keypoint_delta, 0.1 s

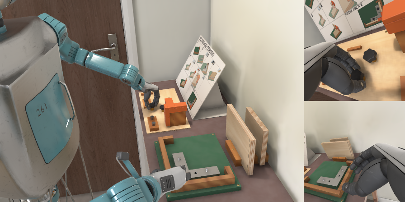R -6 609 673, -10 57 81, 99 0 12, 34, tips 15 22 125, 21 71 125, 4 71 125. L -58 788 1337, 0 100 0, -67 0 -74, 25, tips 15 -25 124, 22 -64 125, 4 -66 125. Base. Camera 816, -4 50 87, 100 8 0

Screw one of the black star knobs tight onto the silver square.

R500500500504500500495500499t500500499i500500500m500500501 L498477490515500513494500490t502481494i499513496m500506498 B500500500
